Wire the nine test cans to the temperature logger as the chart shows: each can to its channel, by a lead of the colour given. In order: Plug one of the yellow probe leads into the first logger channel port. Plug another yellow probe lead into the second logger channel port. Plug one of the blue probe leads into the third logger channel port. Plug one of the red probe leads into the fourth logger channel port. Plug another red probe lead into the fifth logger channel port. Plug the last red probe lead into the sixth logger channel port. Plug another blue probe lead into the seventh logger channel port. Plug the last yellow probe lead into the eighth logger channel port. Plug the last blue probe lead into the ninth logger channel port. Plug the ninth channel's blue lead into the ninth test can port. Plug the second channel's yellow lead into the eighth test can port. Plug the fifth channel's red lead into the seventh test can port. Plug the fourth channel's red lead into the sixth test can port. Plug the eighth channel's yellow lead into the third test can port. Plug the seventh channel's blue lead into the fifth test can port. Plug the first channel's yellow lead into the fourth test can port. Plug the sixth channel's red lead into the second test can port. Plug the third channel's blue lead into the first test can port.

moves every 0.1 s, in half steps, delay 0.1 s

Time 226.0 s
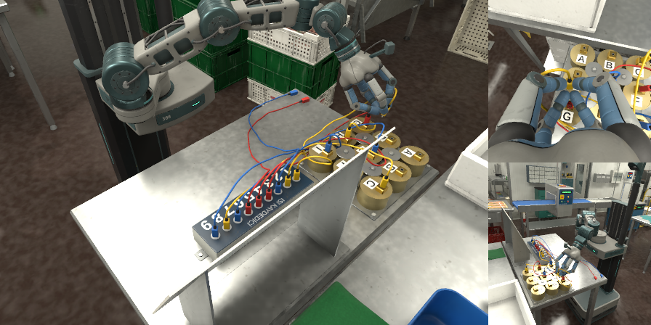C545 R589650452556574462417548471012t500481656i519500656m500512654r489500653e484601474

R525522457498500500500
R528528453496498498500
R523532462
R515532476t500506498i491500496m500497499r503500499
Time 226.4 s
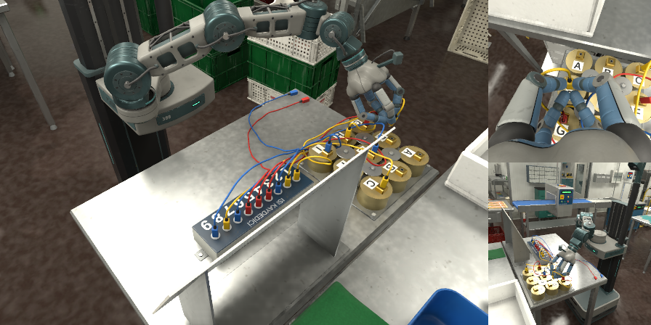C545 R594655444556573462417548470012t500481656i519500656m500512654r488500653e488605470

R505526489t500507497i488500495m500495498r505500498
R500518496t500509496i486500493m500493496r507500496
R498512498t500510495i484500492m500491495r509500495
R500512500t500512494i482500490m500490494r510500494
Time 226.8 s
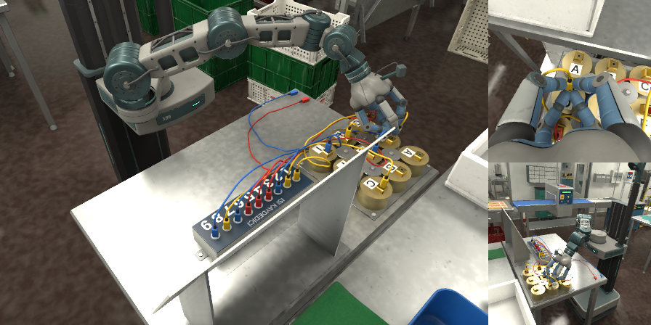C545 R595660442556573462418548470010t500481656i519500656m500510653r490500653e489607469

Rt500513494i480500489m500488493r512500493
R500508500500500502500
R496508502505500509500
R494506501510500517500
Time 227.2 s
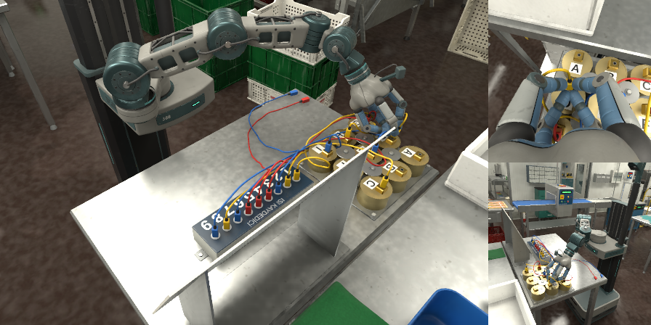C545 R595660442556574462417548471008t500482656i519500656m500510653r491500652e490607469

R494506501515500524500
R496506502517498526500
R496506500517498528500
R498508500517500526500
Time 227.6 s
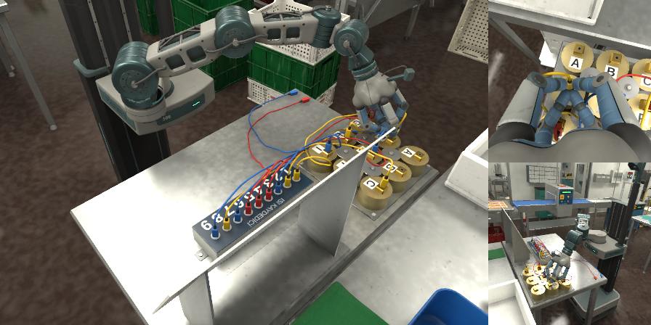C545 R594661442544585471411537475008t500482656i518500656m500510653r491500652e497604466

R498508502512500518500
hold
R496506500
hold
